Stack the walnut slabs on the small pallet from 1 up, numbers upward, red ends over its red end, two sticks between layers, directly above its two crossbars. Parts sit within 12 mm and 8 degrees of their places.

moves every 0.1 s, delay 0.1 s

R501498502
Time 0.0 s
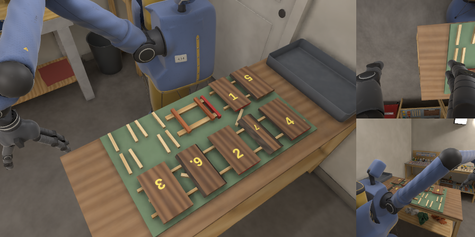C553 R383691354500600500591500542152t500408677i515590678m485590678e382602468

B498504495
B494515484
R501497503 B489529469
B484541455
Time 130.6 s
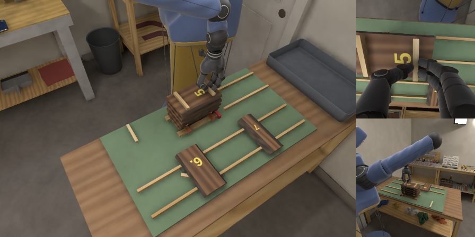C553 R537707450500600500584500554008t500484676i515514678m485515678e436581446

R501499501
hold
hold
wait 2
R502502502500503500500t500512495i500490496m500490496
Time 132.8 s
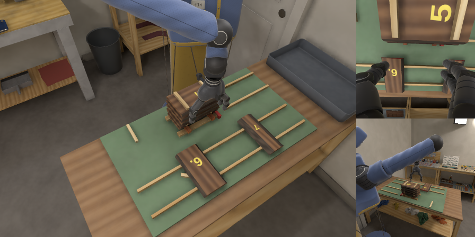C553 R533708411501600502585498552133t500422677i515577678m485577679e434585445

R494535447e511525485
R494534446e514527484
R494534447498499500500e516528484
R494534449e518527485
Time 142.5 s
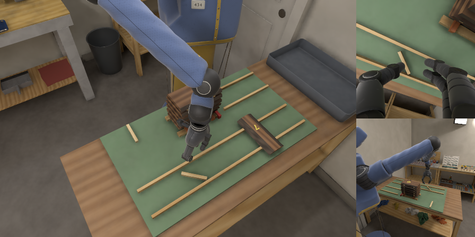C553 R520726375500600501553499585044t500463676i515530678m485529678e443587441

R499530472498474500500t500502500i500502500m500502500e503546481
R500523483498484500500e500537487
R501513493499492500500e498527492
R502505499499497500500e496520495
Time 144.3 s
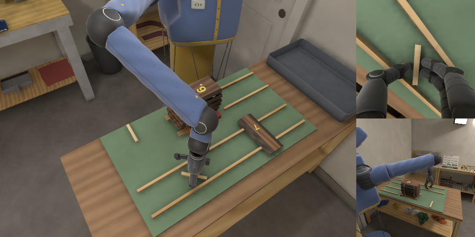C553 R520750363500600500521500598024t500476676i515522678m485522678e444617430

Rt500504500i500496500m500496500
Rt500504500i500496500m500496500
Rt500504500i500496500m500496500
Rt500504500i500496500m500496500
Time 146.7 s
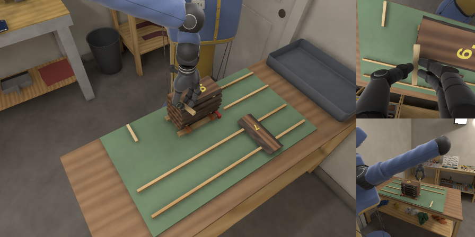C553 R509695419500600498575501566008t500484675i515514677m485514678e410587455

R493505541502513500500e490484516
R497508526502508500500e496486511
R500509513501504500500
R500507505
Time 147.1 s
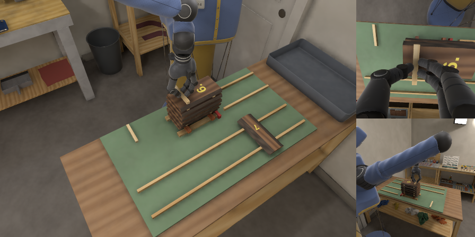C553 R506698433500600499585500553008t500484675i515514677m485514678e405581461

R500504502
hold
hold
hold
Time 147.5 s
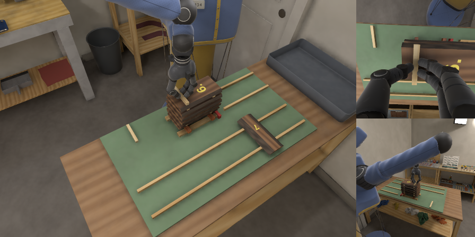C553 R505700434500600500585500552008t500484675i515514677m485514678e405583461

hold
R503501501500499501500t500520491i500483493m500483493
R504503500501498501500t500509496i500492497m500492497
R503503500t500499500i500501500m500501500
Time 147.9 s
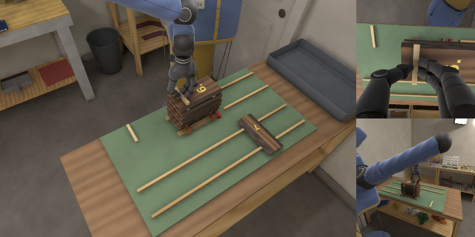C553 R506701434499600500584500554008t500484675i515514677m485515678e406583460

R501500501500499500500t500498500i500502500m500502500
R500497502t500498500i500503500m500503500
R501495502t500497500i500504500m500504500
R501492502t500490500i500510500m500511500
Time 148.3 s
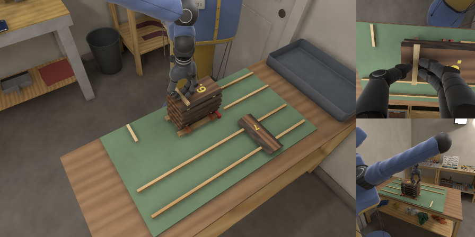C553 R506701434500600500584500554014t500481676i515517678m485517678e406583460

R500489501t500488500i500513500m500514500
R494486499t500490501
R486485497
R473487494500501500500i500503500e475500519
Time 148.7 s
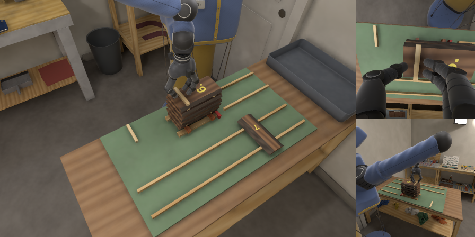C553 R503695433500600500584500554040t500468677i515530678m485531678e403581463

R461493491t500499500e471496526
R452503489500501500500e469499528
R449514488m500500501e464517522
R451526488500501501500e463533514
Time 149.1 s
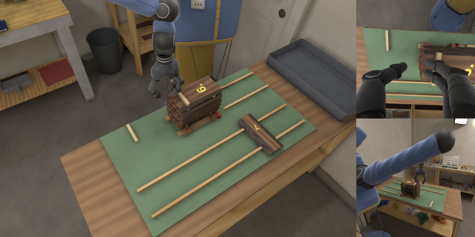C553 R486696428500600500585499553041t500467677i515531678m485531678e393580472

R455536489e468535510
R459543490500501501500e474533508
R461546491e476532508
R462547492499501501500e479533507
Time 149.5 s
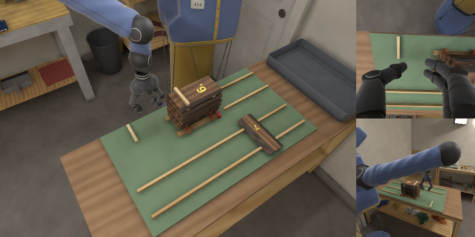C553 R467712423500600501585499552042t500467677i515531678m485531678e380593477

R464546492e481530507
R468542493
R474536494
R483526496e489525503
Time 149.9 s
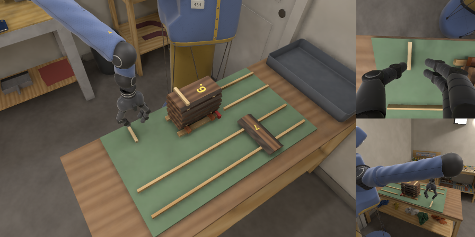C553 R451733418500600501586499552042t500467677i515531678m485531678e371608480

R491517499
R497509501
R500503501
hold
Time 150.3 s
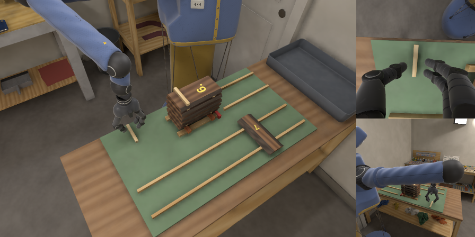C553 R448739418500600501586500552042t500467677i515531678m485531678e369612480

hold
R501507499500501500500t500504500i500497501m500495500e497513499
R501516498t500505500i500496501m500494500e496521497
R500521499t500505500i500495500m500494499e496521497
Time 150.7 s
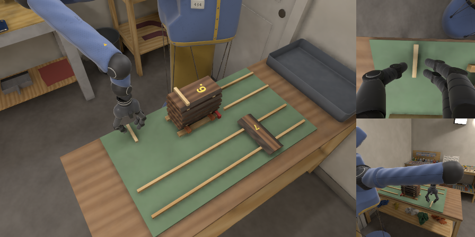C553 R448741417500600501586500551038t500469677i515530678m485529678e369614480

R500519500499500500500t500505500i500494500m500494500e499513497
R501514502t500505500i500494500m500495500e498510499
R502507502t500505500i500495500m500495500e498507500
R501502501t500505500i500494500m500494500e498503501
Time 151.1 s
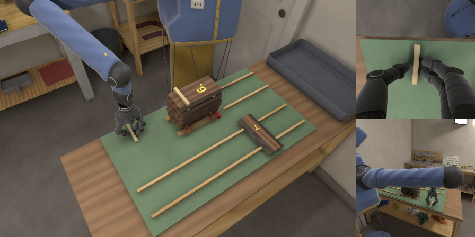C553 R448749417500600500586500551025t500476677i515524678m485522678e369620478

Rt500505500i500494500m500495500
Rt500505500i500494500m500495500
Rt500505500i500494500m500495500
Rt500505500i500494500m500495500
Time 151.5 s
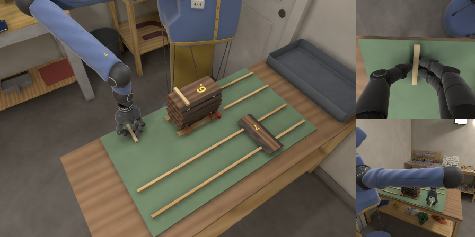C553 R448749417500600500586500551012t500482677i515517678m485516678e369620478

Rt500501499i500499499m500499499
Rt500510496i500492497m500492497
Rt500519491i500485493m500485493
R501497501t500525487i500480491m500480491
